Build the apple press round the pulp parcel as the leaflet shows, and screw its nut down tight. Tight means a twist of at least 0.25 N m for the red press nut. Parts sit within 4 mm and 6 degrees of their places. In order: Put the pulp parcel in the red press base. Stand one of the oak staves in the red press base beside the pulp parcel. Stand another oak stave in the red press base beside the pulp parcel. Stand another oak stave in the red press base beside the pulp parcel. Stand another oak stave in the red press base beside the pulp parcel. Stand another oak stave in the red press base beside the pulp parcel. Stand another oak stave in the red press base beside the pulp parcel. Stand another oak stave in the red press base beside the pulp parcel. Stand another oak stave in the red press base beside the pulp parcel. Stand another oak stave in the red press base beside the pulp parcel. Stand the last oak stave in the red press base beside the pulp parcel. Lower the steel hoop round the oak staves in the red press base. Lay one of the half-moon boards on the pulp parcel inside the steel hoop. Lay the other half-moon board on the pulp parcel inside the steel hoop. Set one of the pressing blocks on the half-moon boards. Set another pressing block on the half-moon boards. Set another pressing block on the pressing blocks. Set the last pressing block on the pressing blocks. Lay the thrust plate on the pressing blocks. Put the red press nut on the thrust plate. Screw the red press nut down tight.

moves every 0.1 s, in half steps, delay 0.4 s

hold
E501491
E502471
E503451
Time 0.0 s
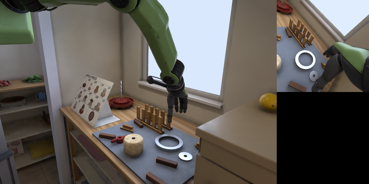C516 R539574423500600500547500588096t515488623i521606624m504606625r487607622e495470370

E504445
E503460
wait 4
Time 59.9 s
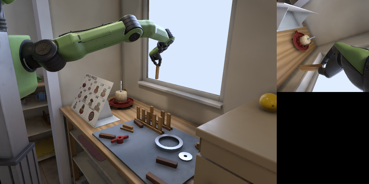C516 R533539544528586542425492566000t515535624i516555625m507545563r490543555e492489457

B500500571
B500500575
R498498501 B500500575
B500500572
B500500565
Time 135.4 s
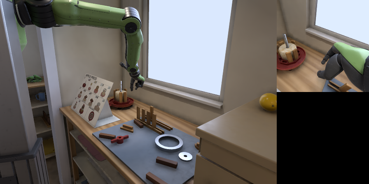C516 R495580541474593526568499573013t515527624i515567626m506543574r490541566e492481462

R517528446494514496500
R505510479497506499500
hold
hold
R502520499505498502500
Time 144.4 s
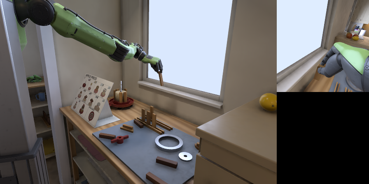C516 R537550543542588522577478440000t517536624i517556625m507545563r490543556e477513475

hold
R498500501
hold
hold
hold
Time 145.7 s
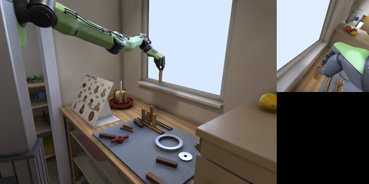C516 R539546547522596518576495435000t517536624i517556625m507545563r490543556e472504489

B500500556
R493498504 B500500565
B500500569
B500500566
B500500558
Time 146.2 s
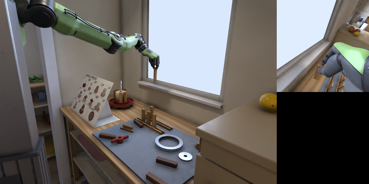C516 R527546559521596520581495441000t517536624i517556625m507545563r490543556e467504495

B500500545
B500500528
R504500498 B500500511
R508500498
hold
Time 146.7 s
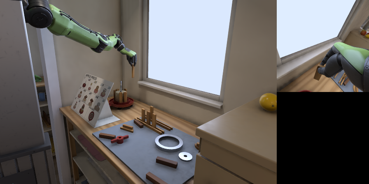C516 R489546591516596524592495461000t517536624i517556625m507545563r490543556e446505514

hold
hold
hold
R498500500
R500510498e500510500
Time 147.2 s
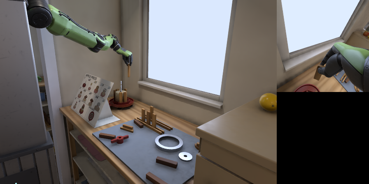C516 R484546594515596525593495464000t517536624i517556625m507545563r490543556e441504518

R500526498e500526500
R500542500e500540500
R500552502e498546500
R500550500e498546500
R500546500t499511496e500544500
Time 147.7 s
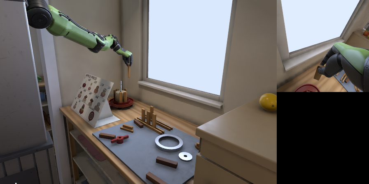C516 R484547594515596525593495464000t517536624i517556625m507545563r490543556e441505518

R500540500e500544500
R498544500e500546500
R498546500e500546500
R498546500e500544500
R500536500e502540500
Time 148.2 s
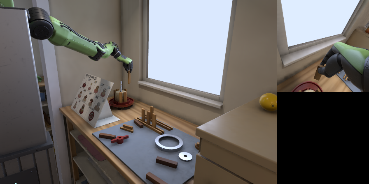C516 R484560594515596525593495464000t516536624i517556625m507545563r490543556e441516518

R500520500e502530500
Rt502511497
hold
hold
hold
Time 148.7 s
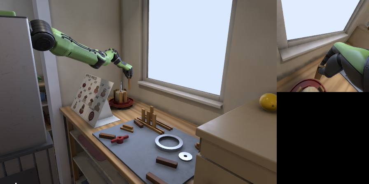C516 R484571594515596525593495464000t515536624i517556625m507545563r490543556e441528518

hold
R494534500500498500500
R488568500500496500500
R486580500502494502500
R488568502504496500500
R490556500504498500500
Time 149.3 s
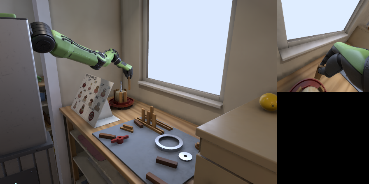C516 R484571594515596525593495464000t515536624i517556625m507545563r490543556e441529518

R494542496504498500500
R496524498
hold
hold
hold
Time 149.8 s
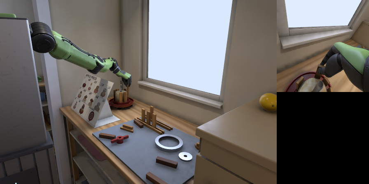C516 R481588594514595527594496467000t515536624i517556625m507545563r490543556e438536516

R500506500502500500500
R500516500
R498522498502500502500
R498520500504500502500
R500520498
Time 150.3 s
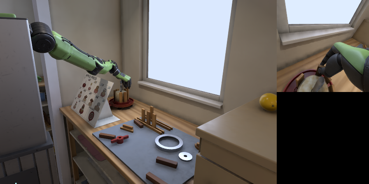C516 R481591594513595528595496468000t515536624i517556625m507545563r490543556e437537516

R500518498
R500512498t502512496
hold
hold
hold
